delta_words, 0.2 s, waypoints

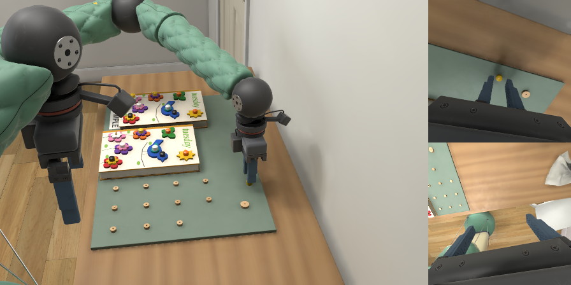R -200 433 536, 0 100 0, 18 0 -98, 110. L 76 733 947, 0 100 0, 18 0 -98, 26. Camera 775, -1 56 83, 100 1 0

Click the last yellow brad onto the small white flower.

R right 0 tipaway 0 L down 11 away 1 tipaway 0
